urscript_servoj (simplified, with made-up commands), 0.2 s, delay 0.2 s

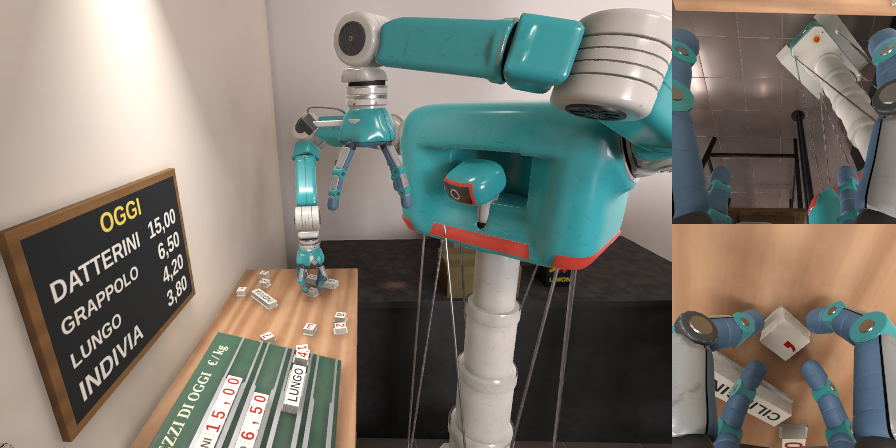R joints 15 94 -71 123 -125 41 -54, 192 -470 35, 0 1 -100, 24 -97 -1, 41, tips 0 -27 123, 28 0 123, 0 28 123, -28 0 123. L joints 106 22 -67 78 -75 99 -10, 418 -25 431, 0 0 -100, 0 -100 0, 126, tips 0 73 123, 73 0 123, 0 -73 123, -73 0 123. Torso joints 574. Base. Camera 846 372 573, -64 -71 -31, -73 68 -4
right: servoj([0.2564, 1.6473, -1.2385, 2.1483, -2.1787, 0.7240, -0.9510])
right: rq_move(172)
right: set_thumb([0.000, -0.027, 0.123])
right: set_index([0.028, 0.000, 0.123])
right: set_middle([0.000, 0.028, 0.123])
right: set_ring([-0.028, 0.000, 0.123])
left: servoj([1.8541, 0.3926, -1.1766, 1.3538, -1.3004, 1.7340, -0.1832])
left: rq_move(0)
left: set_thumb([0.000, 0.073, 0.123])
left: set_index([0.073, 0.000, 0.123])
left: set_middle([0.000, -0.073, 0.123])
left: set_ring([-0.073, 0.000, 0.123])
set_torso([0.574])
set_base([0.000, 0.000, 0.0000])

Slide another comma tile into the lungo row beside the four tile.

right: servoj([0.2425, 1.5985, -1.2472, 2.0975, -2.2057, 0.7137, -0.9599])
right: rq_move(237)
right: set_thumb([0.000, -0.016, 0.123])
right: set_index([0.016, 0.000, 0.123])
right: set_middle([0.000, 0.016, 0.123])
right: set_ring([-0.016, 0.000, 0.123])
left: servoj([1.8548, 0.3903, -1.1770, 1.3503, -1.3007, 1.7344, -0.1843])
